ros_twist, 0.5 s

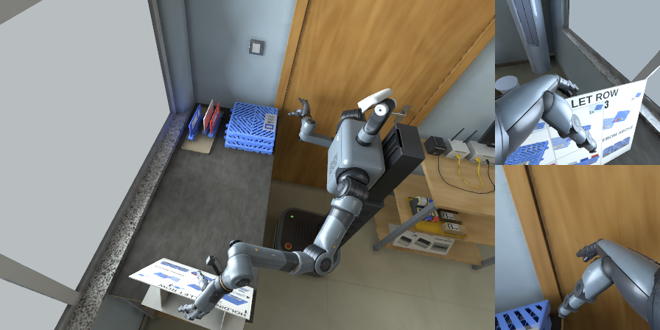R 329 -474 976, 63 -59 -50, -43 -81 40, 96, tips 17 -13 122, 29 106 123, 6 107 125, -18 107 121. L 574 687 1045, 62 -22 -76, -12 -98 18, 96, tips 17 13 122, 29 -106 123, 6 -107 124, -18 -107 121. Base. Camera 430 844 1996, 7 -61 -79, -97 -22 8

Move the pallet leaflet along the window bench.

right_twist: {linear: {x: 0.000, y: 0.000, z: 0.000}, angular: {x: 0.00, y: 0.00, z: 0.00}}
right_gripper: {position: 0.096}
right_thumb: {thumb_x: 0.000, thumb_y: 0.000, thumb_z: 0.000}
right_index: {index_x: 0.000, index_y: 0.000, index_z: 0.000}
right_middle: {middle_x: 0.000, middle_y: 0.000, middle_z: 0.000}
right_ring: {ring_x: 0.000, ring_y: 0.000, ring_z: 0.000}
left_twist: {linear: {x: -0.074, y: -0.003, z: 0.094}, angular: {x: 0.00, y: 0.00, z: 0.00}}
left_gripper: {position: 0.096}
left_thumb: {thumb_x: 0.000, thumb_y: 0.000, thumb_z: 0.000}
left_index: {index_x: 0.000, index_y: 0.000, index_z: 0.000}
left_middle: {middle_x: 0.000, middle_y: 0.000, middle_z: 0.000}
left_ring: {ring_x: 0.000, ring_y: 0.000, ring_z: 0.000}
cmd_vel: {linear: {x: 0.000, y: 0.000}, angular: {z: 0.000}}
